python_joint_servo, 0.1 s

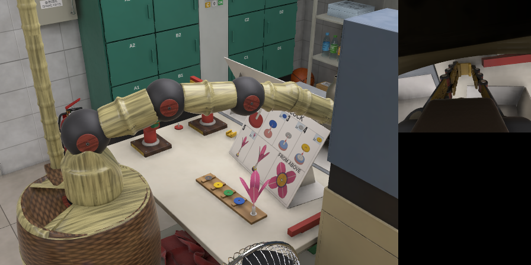R joints 12 73 11 32 0 63 77, 845 -173 30, -1 0 -100, -100 -2 1, 33. Torso joints 291. Base. Camera -177 -1082 983, 40 79 -47, 88 -47 -3
arm.servo_j([0.211, 1.280, 0.199, 0.565, 0.002, 1.097, 1.343])
arm.gripper.move(0.033)
torso.move(0.291)
base.move(0.000, 0.000, 0.000)

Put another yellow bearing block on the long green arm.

arm.servo_j([0.210, 1.228, 0.207, 0.596, 0.002, 1.109, 1.344])
arm.gripper.move(0.025)
